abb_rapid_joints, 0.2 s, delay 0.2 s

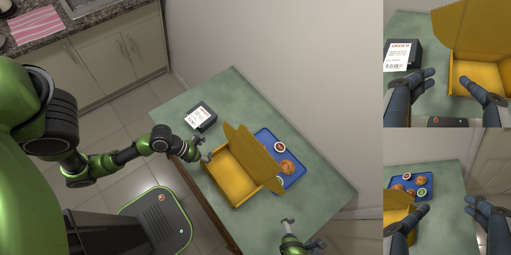R joints 36 3 128 61 -108 70, 515 -350 1088, 70 0 -72, 0 -100 0, 65, tips 0 -42 145, 12 40 147, -12 40 147. L joints -18 -21 138 29 -70 94, 442 77 1023, 66 0 -75, 0 -100 0, 45, tips 0 32 145, 12 -31 147, -12 -31 147. Torso joints 688. Base. Camera 230 -122 1830, 24 35 -90, 83 -56 1
T_ROB_R: MoveAbsJ [35.6,2.6,127.8,61.3,-108.3,70.3], vmax, fine, tool0;
T_ROB_R: g_MoveTo 65.0;
T_ROB_R: Set_thumb [0.0,-41.6,145.0];
T_ROB_R: Set_index [11.5,40.4,146.5];
T_ROB_R: Set_middle [-11.5,40.4,146.5];
T_ROB_L: MoveAbsJ [-18.1,-21.0,138.4,29.1,-69.8,94.1], vmax, fine, tool0;
T_ROB_L: g_MoveTo 45.5;
T_ROB_L: Set_thumb [0.0,31.9,145.5];
T_ROB_L: Set_index [11.5,-30.7,146.6];
T_ROB_L: Set_middle [-11.5,-30.7,146.6];
Set_torso [688.2];
Set_base [0.0,0.0,0.0];

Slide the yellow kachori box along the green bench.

T_ROB_R: MoveAbsJ [35.5,2.5,128.0,61.2,-108.2,70.4], vmax, fine, tool0;
T_ROB_R: g_MoveTo 65.1;
T_ROB_R: Set_thumb [0.0,-41.8,145.1];
T_ROB_R: Set_index [11.5,40.7,146.6];
T_ROB_R: Set_middle [-11.5,40.7,146.6];
T_ROB_L: MoveAbsJ [-17.9,-21.1,138.4,29.3,-69.8,93.9], vmax, fine, tool0;
T_ROB_L: g_MoveTo 46.1;
T_ROB_L: Set_thumb [0.0,31.4,145.6];
T_ROB_L: Set_index [11.5,-31.1,146.7];
T_ROB_L: Set_middle [-11.5,-31.1,146.7];
Set_base [7.3,-15.4,0.3];
